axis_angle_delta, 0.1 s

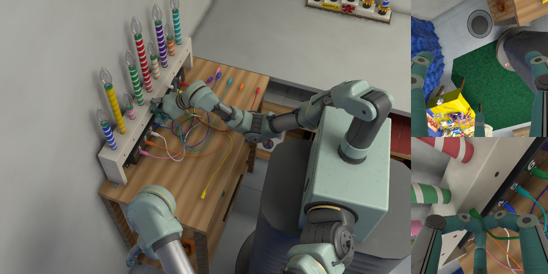R 650 -224 136, 73 -5 -69, -69 4 -73, 2, tips 0 -4 129, 9 7 132, -9 7 132. L 399 333 363, 0 0 -100, 0 -100 0, 142, tips 0 82 147, 71 -41 147, -71 -41 147. Base. Camera 192 618 1303, 18 -55 -82, -96 -27 -3

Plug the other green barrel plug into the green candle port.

right position: -0.1 -0.1 0.0; rotation: -0.41 0.91 0.06 0.1; gripper: 0.6; thumb: 0.0 -1.0 0.4; index: 0.2 0.0 0.0; middle: -0.3 0.0 -0.1
left position: 0.2 0.0 -0.1; rotation: 0.47 0.88 0.05 0.2
base: 0.0 0.0 0.0
